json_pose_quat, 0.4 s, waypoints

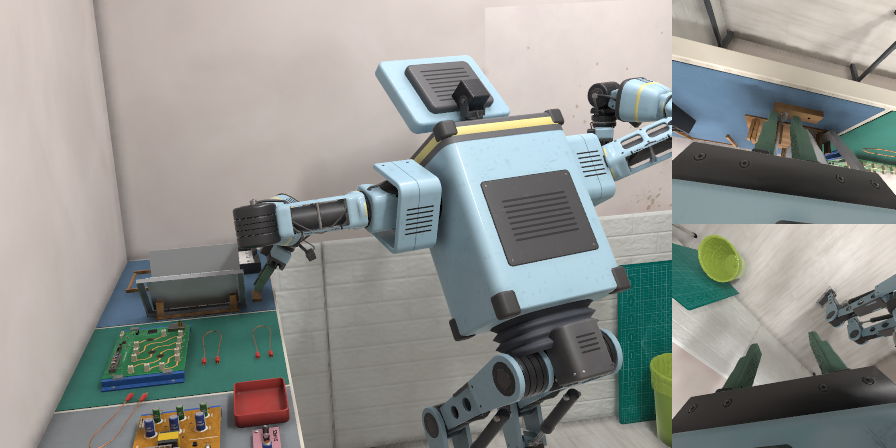R 198 -471 1027, -1 0 -100, -74 68 0, 67. L 377 515 812, 15 56 -82, -97 26 0, 19. Base. Camera -1377 1008 1411, 90 -37 -24, -39 -92 -6
{"right": {"position": [0.198, -0.471, 1.027], "rotation": [0.003, 0.402, -0.916, 0.000], "gripper": 0.067}, "left": {"position": [0.377, 0.515, 0.812], "rotation": [0.240, -0.579, 0.757, 0.186], "gripper": 0.019}, "base": [0.000, 0.000, 0.000]}

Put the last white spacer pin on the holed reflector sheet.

{"right": {"position": [0.197, -0.471, 1.027]}, "left": {"position": [0.379, 0.521, 0.804], "rotation": [0.241, -0.579, 0.757, 0.185], "gripper": 0.000}}
